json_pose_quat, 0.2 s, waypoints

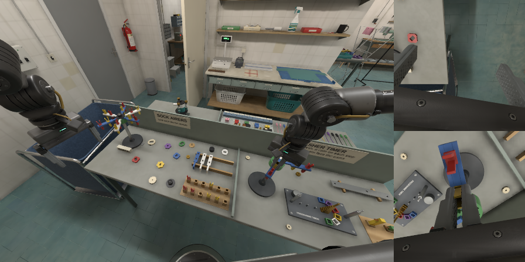R 397 -362 1150, 0 0 -100, 78 62 0, 8. L 450 354 1269, 0 0 -100, -81 59 0, 110. Base. Camera 133 -7 1622, 72 -7 -69, -10 -99 0
{"right": {"position": [0.397, -0.362, 1.150], "rotation": [0.000, 0.436, 0.900, 0.000], "gripper": 0.008}, "left": {"position": [0.450, 0.354, 1.269], "rotation": [0.001, 0.453, -0.892, 0.000], "gripper": 0.110}, "base": [0.000, 0.000, 0.000]}

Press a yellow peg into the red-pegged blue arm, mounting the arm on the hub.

{"right": {"position": [0.396, -0.363, 1.150], "gripper": 0.000}, "left": {"position": [0.449, 0.353, 1.270]}}
